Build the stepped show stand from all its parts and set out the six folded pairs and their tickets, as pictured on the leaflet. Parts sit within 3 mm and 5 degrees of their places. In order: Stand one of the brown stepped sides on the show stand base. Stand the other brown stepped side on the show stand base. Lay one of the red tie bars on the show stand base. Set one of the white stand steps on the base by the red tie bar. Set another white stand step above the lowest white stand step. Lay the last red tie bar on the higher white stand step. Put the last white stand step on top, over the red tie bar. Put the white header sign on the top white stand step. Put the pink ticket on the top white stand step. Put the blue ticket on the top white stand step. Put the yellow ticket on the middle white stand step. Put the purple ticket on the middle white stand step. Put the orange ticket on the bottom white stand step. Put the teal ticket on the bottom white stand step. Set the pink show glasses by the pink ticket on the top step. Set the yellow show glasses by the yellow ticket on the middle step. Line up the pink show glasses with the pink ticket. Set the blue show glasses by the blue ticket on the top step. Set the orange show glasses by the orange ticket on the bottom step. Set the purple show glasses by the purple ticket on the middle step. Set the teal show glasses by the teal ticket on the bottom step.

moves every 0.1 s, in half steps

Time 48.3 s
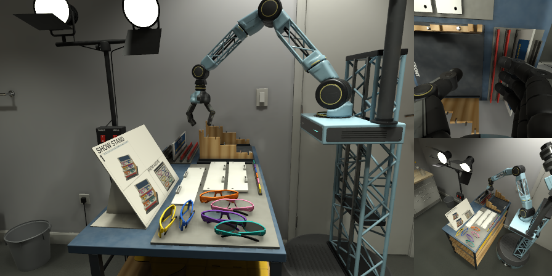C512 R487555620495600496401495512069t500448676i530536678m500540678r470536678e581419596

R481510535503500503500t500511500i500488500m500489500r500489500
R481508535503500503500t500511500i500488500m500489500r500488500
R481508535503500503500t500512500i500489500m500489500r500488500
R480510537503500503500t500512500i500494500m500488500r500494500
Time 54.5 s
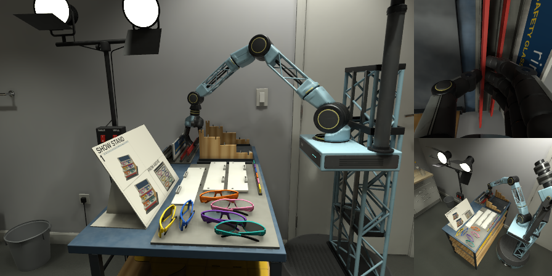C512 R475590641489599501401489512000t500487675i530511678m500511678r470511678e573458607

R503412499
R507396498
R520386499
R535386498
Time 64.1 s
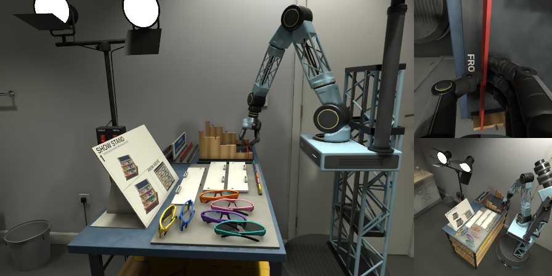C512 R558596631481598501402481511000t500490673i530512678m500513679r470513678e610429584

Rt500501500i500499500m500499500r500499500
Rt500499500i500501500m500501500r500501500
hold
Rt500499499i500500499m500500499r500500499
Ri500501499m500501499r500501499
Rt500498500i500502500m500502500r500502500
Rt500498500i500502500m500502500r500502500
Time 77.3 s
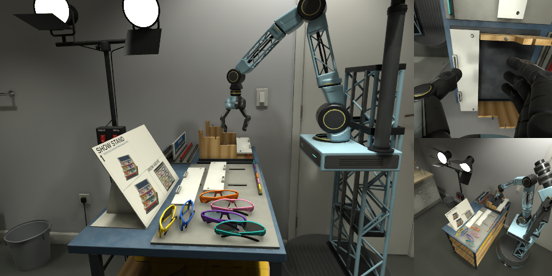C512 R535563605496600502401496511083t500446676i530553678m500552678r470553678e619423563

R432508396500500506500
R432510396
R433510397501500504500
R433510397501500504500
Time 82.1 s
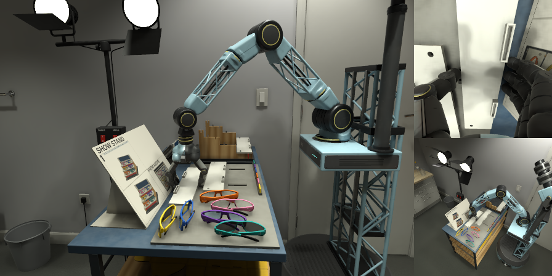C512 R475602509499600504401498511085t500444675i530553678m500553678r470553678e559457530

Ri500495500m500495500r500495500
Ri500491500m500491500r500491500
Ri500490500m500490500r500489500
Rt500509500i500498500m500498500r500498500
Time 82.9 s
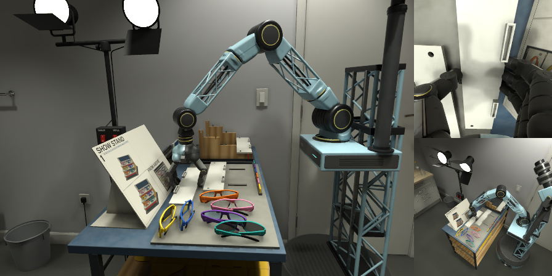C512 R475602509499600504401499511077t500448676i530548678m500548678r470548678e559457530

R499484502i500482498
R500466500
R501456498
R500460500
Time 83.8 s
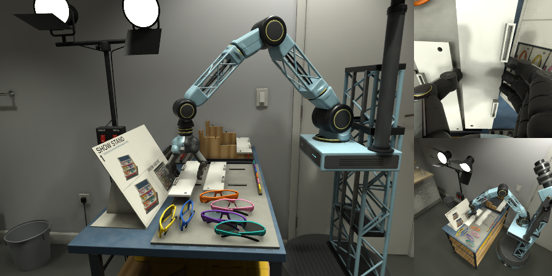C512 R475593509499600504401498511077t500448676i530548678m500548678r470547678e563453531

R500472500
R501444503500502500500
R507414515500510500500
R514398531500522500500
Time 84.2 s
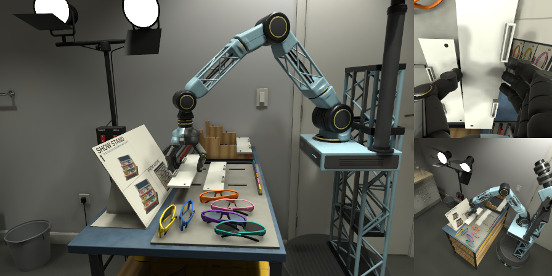C512 R475582510499600504401498515077t500448676i530548678m500548678r470547678e568448533

R526400556500538500500
R536416577500552500500
R539440591500562500500
R541458596499566497500
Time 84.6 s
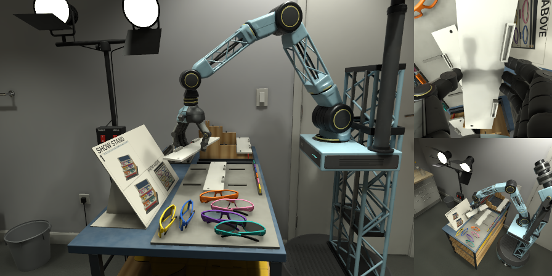C512 R482564525499600504413497549077t500448676i530548678m500548678r470547678e582438538

R541472596499568497500
R543480599500568500500
R543484597500568500500
R543484597500568500500
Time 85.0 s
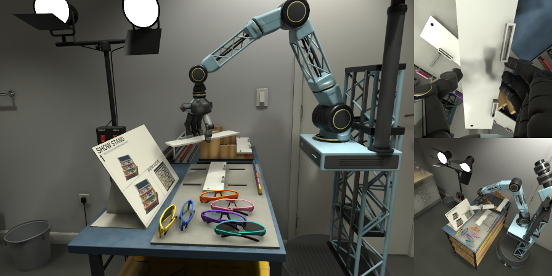C512 R492559547501600502450499586077t500448676i530548678m500548678r470547678e591433543

R543484599501566498500
R543484597501566498500
R543484597502566501500
R541484596502566501500
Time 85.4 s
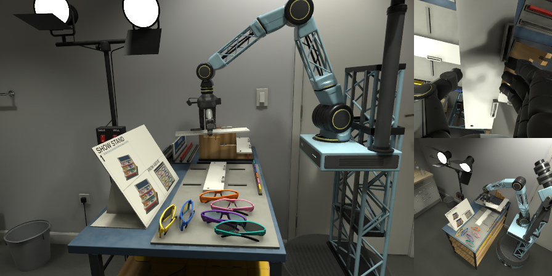C512 R501556568502600501499499600077t500448676i530548678m500548678r470547678e598429548

R541482596500566500500
R543484597501566498500
R543484597503566499500
R541482596502566501500
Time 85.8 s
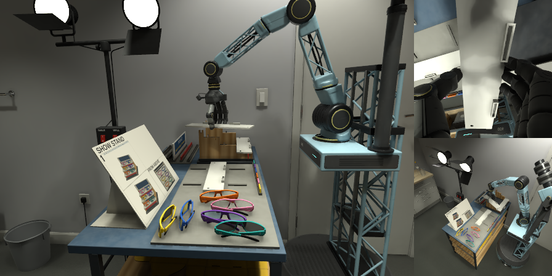C512 R510552589502600500548499588077t500448676i530548678m500548678r470547678e603427552

R541484596502566501500
R543484597503566499500
R543486597501566498500
R543490597500566500500
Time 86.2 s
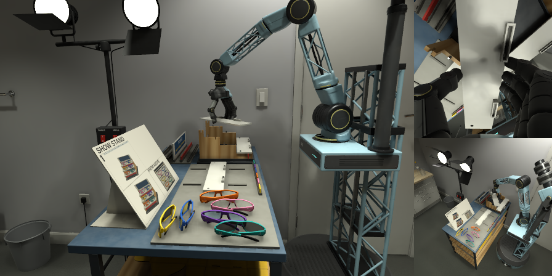C512 R520549611502600499585499552077t500448676i530548678m500548678r470547678e605427555

R541502596502566501500
R540518594503566499500
R534542581503558499500
R528564568503546499500
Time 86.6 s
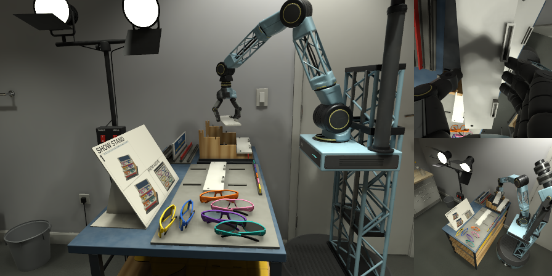C512 R528554631501600499600499506077t500448676i530548678m500548678r470547678e599429559

R522580544503530499500
R511586523502516501500
R505576508
R502556501500500500500
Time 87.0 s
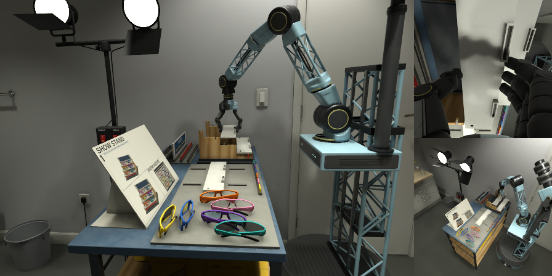C512 R531571638501600499599499490077t500448676i530548678m500548678r470547678e587435563

R501530498
hold
hold
hold
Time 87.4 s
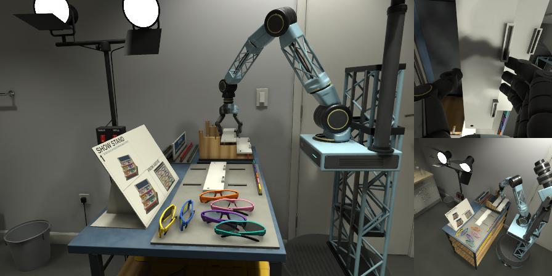C512 R531575638501600499600499490077t500448676i530548678m500548678r470547678e585436564

R500500500
hold
R501504498
R500506500
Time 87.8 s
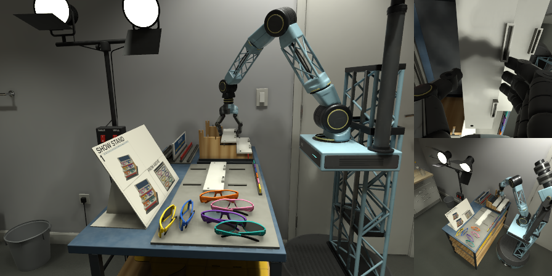C512 R531576637501600499600499490077t500448676i530548678m500548678r470547678e585436564

R497506501
R496504501
R494502500
R494502500
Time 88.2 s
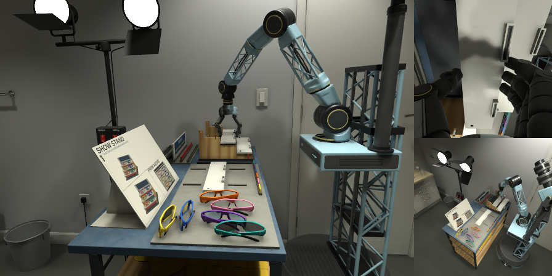C512 R530577638501600499600499491077t500448675i530548678m500548678r470547678e583437564

R500506500
R504508501
R502510501
R500510500
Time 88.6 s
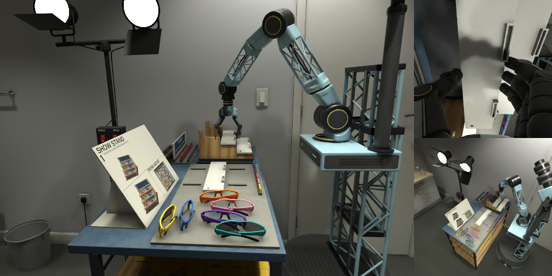C512 R531579638501600499600499491077t500448675i530548678m500548678r470548678e583437565

R500508500
R502506501
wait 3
Rt500516498i500491499m500491499r500491499
Rt500499500i500499500m500499500r500499500
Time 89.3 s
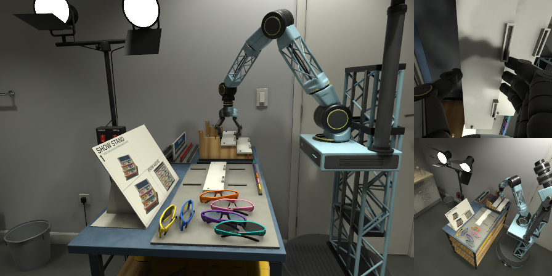C512 R531580638501600499600499491077t500448675i530548678m500548678r470548678e582438565

Ri500501500m500501500r500501500
hold
Rt500501500i500501500m500501500r500501500
Rt500499500i500501500m500501500r500501500
Rt500496500i500506500m500506500r500506500
Rt500493500i500509500m500509500r500510500
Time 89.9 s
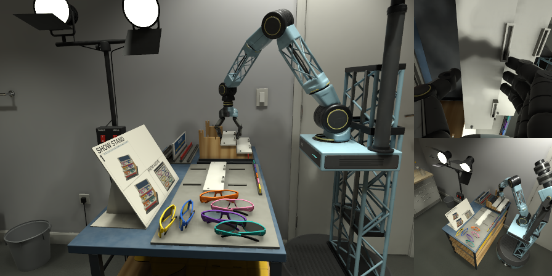C512 R531580638501600499600499491084t500444675i530551678m500551678r470551678e582438565

Ri500507500m500507500r500507500
Rt500498500i500503500
hold
hold
R500488500
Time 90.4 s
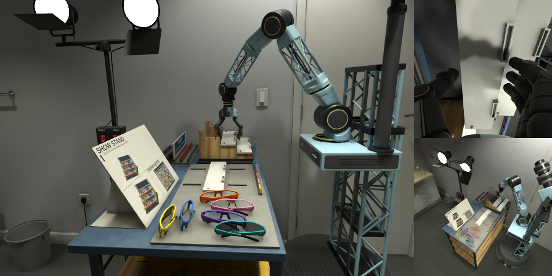C512 R531580638501600499600499491095t500439675i530557678m500557678r470557678e582438565

R500466500
R494452500500494500500t500505500i500497500m500497500r500497500
R482452502501482498500t500509500i500493500m500493500r500493500
R470466502499464496500t500511500i500490500m500490500r500490500
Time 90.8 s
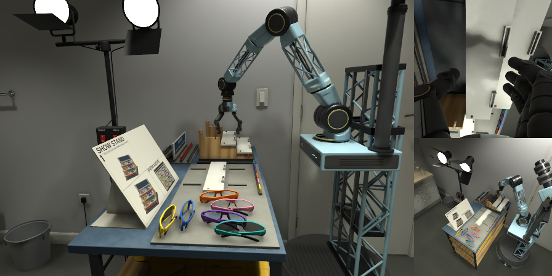C512 R529571638502600500600498497088t500443675i530555678m500555678r470555678e586435564

R459488502499448496500t500512500i500489500m500489500r500489500
R454506502500438494500t500512500i500489500m500488500r500489500
R454512502502434494500t500511500i500488500m500488500r500488500
R454514502501434496500t500511500i500488500m500488500r500488500
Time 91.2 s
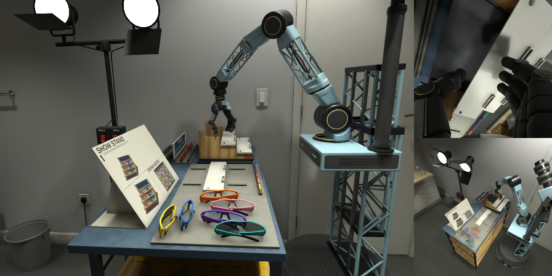C512 R520571638506600502591494540061t500456676i530541678m500541678r470541678e581438566

R456514503503436497500t500511500i500488500m500489500r500488500
R456516503504436495500t500511500i500489500m500489500r500488500
R455514501505434498500t500512500i500489500m500489500r500489500
R457514501505434498500t500512500i500489500m500488500r500489500
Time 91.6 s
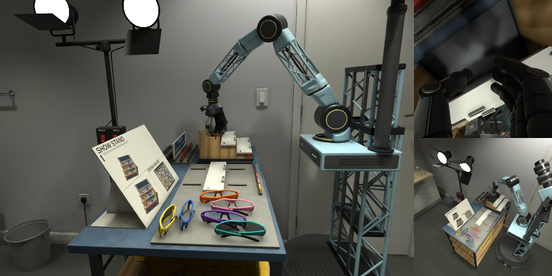C512 R510574639507599508560490579035t500469676i530527678m500527678r470527678e577442569

R459514502505436498500t500511500i500488500m500488500r500489500
R457516501506436500500t500510500i500494500m500495500r500494500
R456514503506434500500t500505500i500495500m500495500r500495500
R459514502506434500500t500501500i500499500m500499500r500499500
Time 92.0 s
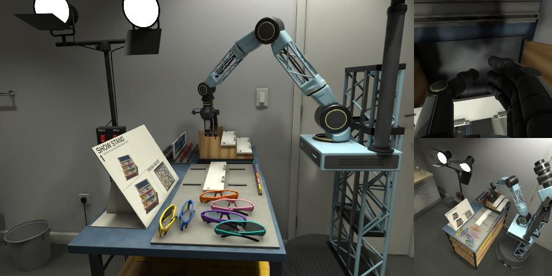C512 R500577640503599515514485598014t500480676i530517678m500518678r470517678e574444571

R459516502506436502500t500504499i500496499m500496499r500496499
R460516505506436502500t500501500i500499500m500499500r500499500
R458514504506434502500t500503499i500498499m500498499r500498499
R457514501505434504500t500507497i500496498m500496498r500496498
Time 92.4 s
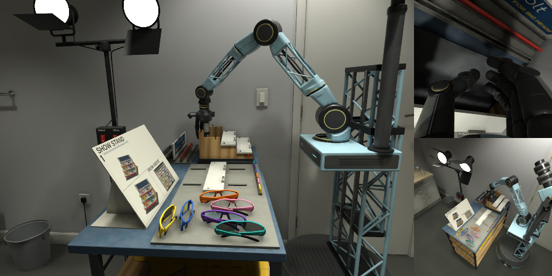C512 R491581640494598518466481592010t500482675i530515678m500515678r470515678e573445576

R458514504504434506500t500500501i500500501m500500501r500501500
R460514505504436506500t500499501i500501501m500501501r500501501
R460516505504436506500
R458518504504434506500
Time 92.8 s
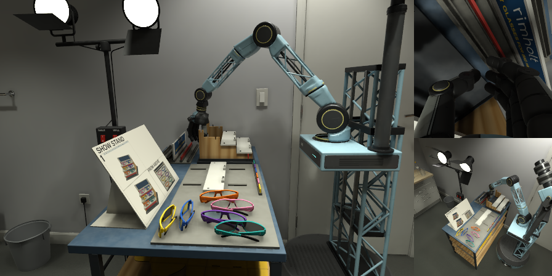C512 R481584641482597516427476564008t500483675i530515678m500515678r470515678e574447586

R459520506502436507500
R462520505500442506500
R469518504501452504500
R471520502501462504500
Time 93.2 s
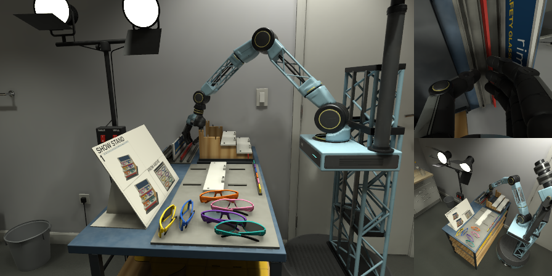C512 R473588642474596508407473526008t500483675i530515678m500515678r470515678e575452599

R475526504501470504500
R483524505499480504500
hold
hold
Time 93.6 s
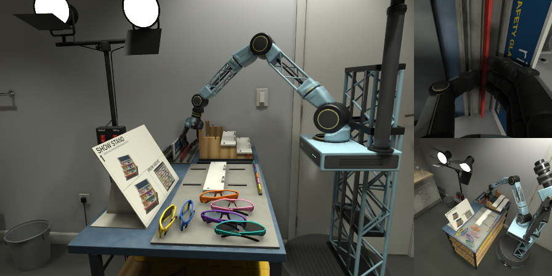C512 R469593642471596503405471511008t500483675i530515678m500515678r470515678e575457606

hold
hold
hold
R491512501
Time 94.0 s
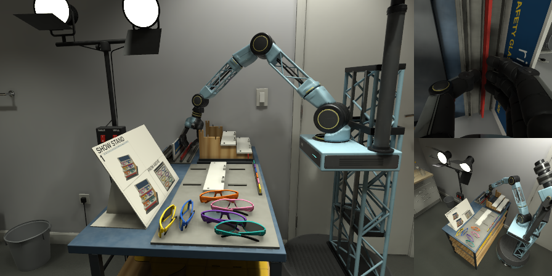C512 R469593642471596503405471511008t500483675i530515678m500515678r470515678e575457606

R480524501502500501500
R483532500
R490526498
R496516499
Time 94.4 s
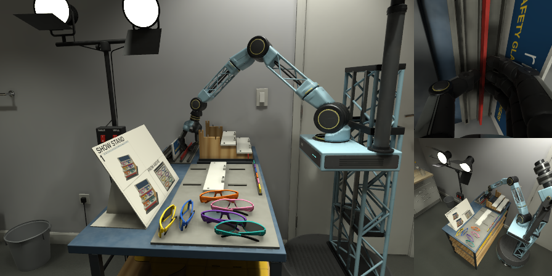C512 R466598642471596504405470511008t500483675i530515678m500515678r470515678e571461607

hold
hold
Rt500501501i500498500m500498500r500498500
Rt500504501i500495500m500495500r500495500
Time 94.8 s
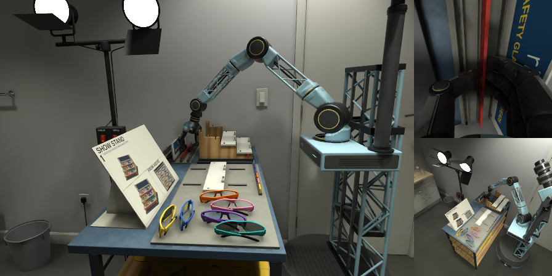C512 R466599642471595504405470511008t500483676i530515678m500515678r470515678e570461607

Ri500495500m500495500r500495500
Rt500506500i500494500m500494500r500494500
Rt500505498i500497499m500497499r500497499
Rt500514494i500493497m500493497r500493497
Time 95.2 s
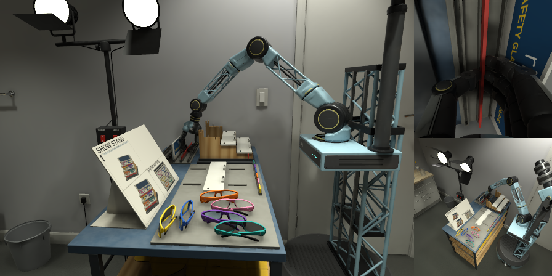C512 R466599642471595504405470511003t500485677i530511679m500511679r470511679e570461607

Rt500522488i500489494m500489494r500489494
Rt500524487i500488494m500488494r500488494
R500496500t500524487i500487494m500487494r500487494
R499482502
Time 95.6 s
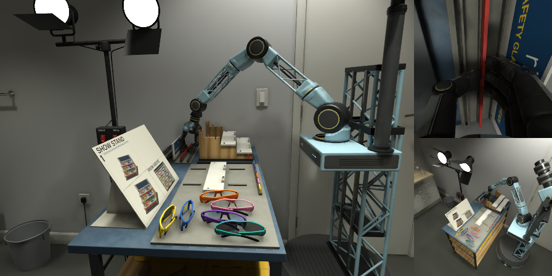C512 R466599642471596504405470511000t500487676i530510678m500511678r470511678e570461607

R499468502t500523488e515488501
R500462500
R502468501
R501480498
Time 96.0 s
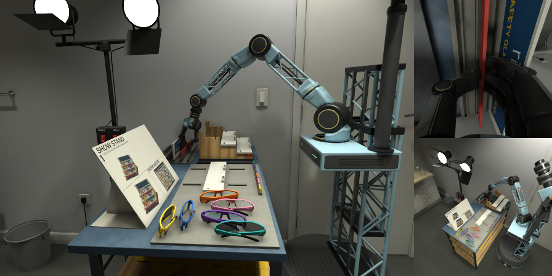C512 R466592643470595504405470511000t500487676i530510678m500510678r470511678e573458607

R500492500
hold
hold
R503476499
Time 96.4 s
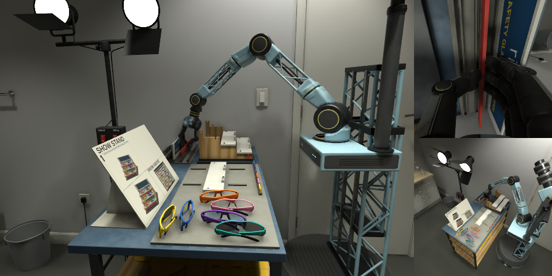C512 R466591643471595504405470511000t500487676i530510678m500510678r470511678e574458607

R503450499
R509422499
R520404499
R538398495499500497500
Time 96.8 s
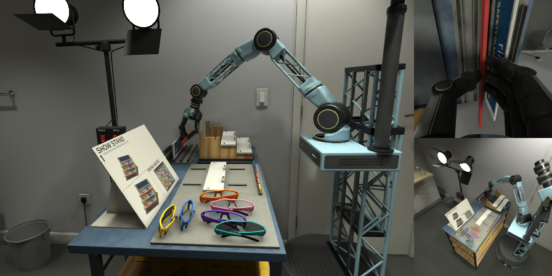C512 R468576642470595504405470511000t500487676i530510678m500510678r470511678e580450603

R557402491499500496500e554444456
R570414489499498496500e561442450
R581422487498498495500e562446446
R593432489498500495500e566450443
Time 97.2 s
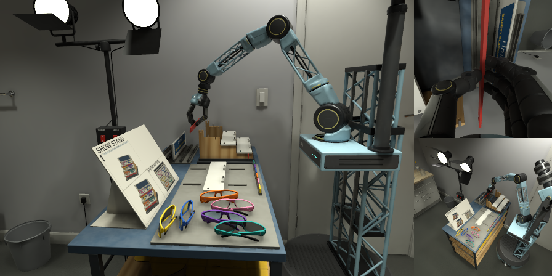C512 R483556640473596503404473511000t500487676i530510678m500510678r470511678e594438592

R597440486498500493500
R602450484498500493500e567458446
R603464487498500493500e563462444
R597492485498500493500
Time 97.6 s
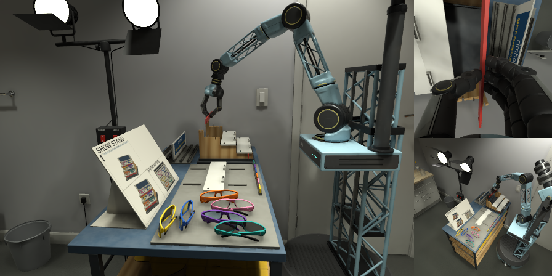C512 R505545637476597503404476511000t500487676i530510678m500510678r470511678e610428580

R586526487498500493500
R558560493
R529576496
R511570500
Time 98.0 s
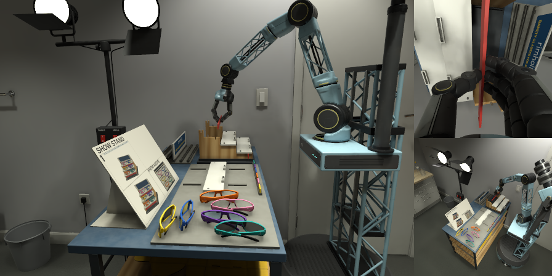C512 R518556635478598502403478511000t500487676i530510678m500510678r470511678e613427578

R504550501
R500526500
R501508498
hold
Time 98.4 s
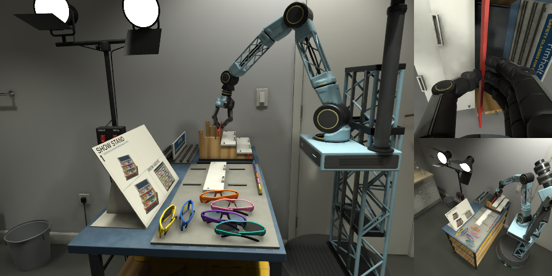C512 R518563635479598502403479511000t500487676i530510678m500510678r470511678e611428581

hold
R498506499499498496500
R496512499
R493508502499500496500
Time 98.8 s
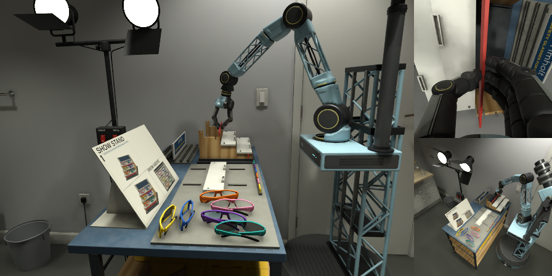C512 R518564635481598502402481510000t500487676i530510678m500510678r470511678e609429581

R490502503
R489500502500500500500
R490500505
R492498505
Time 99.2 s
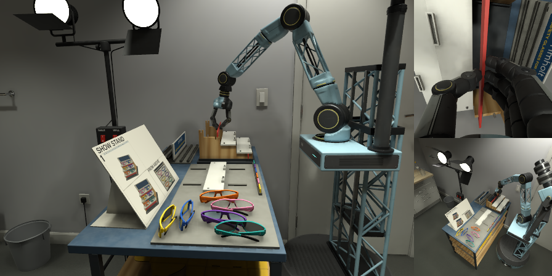C512 R516564636482598502402482510000t500487676i530510678m500510678r470511678e607429583

R492500505
R493506502
R497514497
R499518497
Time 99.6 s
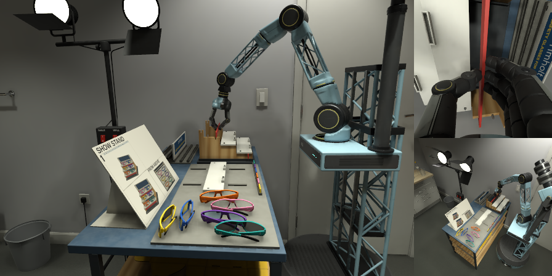C512 R514566636482598502402481510000t500487676i530510678m500510678r470510678e606430583

R500516500
R497510501
R494504500
R491502501
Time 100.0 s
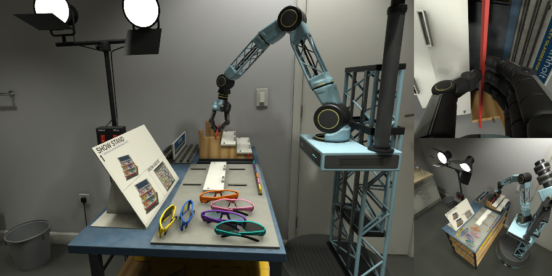C512 R514568636482598502402482510000t500487676i530510678m500510678r470510678e604431584

R491504501
R498506499
R503510499
R503514499
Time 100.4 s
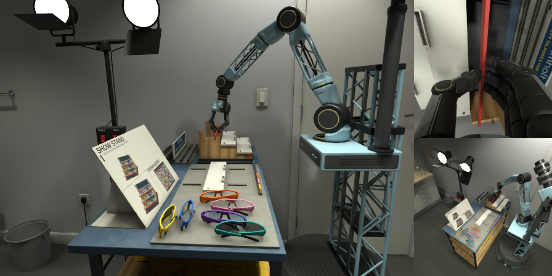C512 R513570636482598501402482510000t500487676i530510678m500510678r470510678e603432585

R502512501
R502508501
hold
R501502498
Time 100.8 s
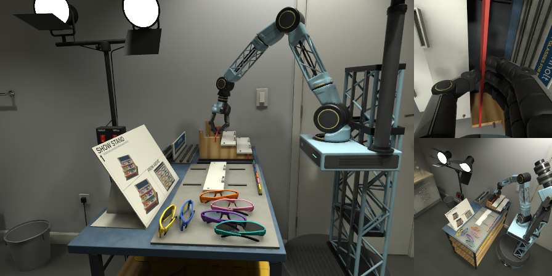C512 R514571636481598502402481510000t500487676i530510678m500510678r470510678e603432586

hold
hold
hold
Rt500512495i500493498m500494498r500494498
Rt500499500i500499500m500499500r500499500
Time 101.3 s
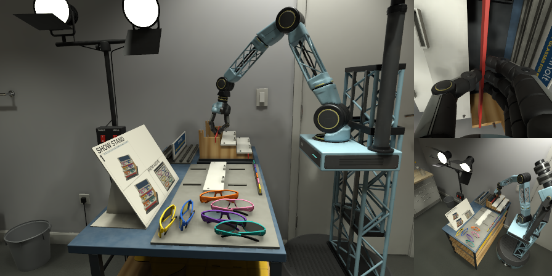C512 R514572636482598502402481510001t500486676i530511678m500511678r470511678e602432586

Ri500501500m500501500r500501500
hold
Rt500500499i500501499m500501499r500501499
Rt500499499
Rt500496500i500504500m500504500r500504500
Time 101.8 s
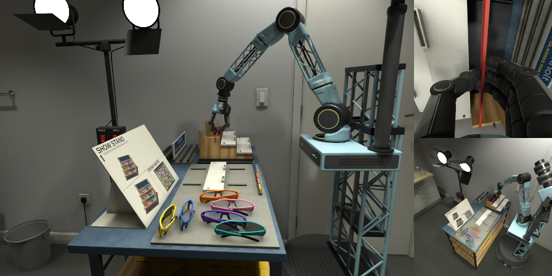C512 R514572636482598502402481510005t500484676i530513678m500513678r470513678e603432586

Rt500496500i500504500m500504500r500504500
Ri500503500m500503500r500503500
Rt500499500
R500488500
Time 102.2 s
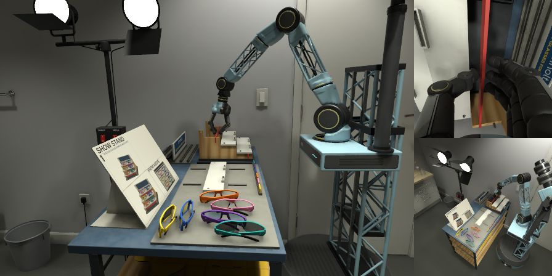C512 R514572636482598502402481510012t500481676i530516678m500516678r470516678e603432586

R500468500
R500444500t500497500i500504500m500504500r500504500
R500426500t500493500i500508500m500508500r500508500
R499424480t500490500i500510500m500510500r500510500
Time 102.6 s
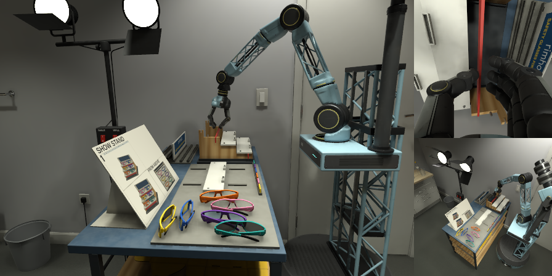C512 R514561636481598502402481510018t500479676i530520678m500520678r470519678e607429582

R497438444499500497500t500488500i500511500m500511500r500511500
R493464410500500494500t500488500i500511500m500511500r500512500
R491494392500500494500t500488500i500512500m500512500r500512500
R489518385500500494500t500488500i500512500m500512500r500512500
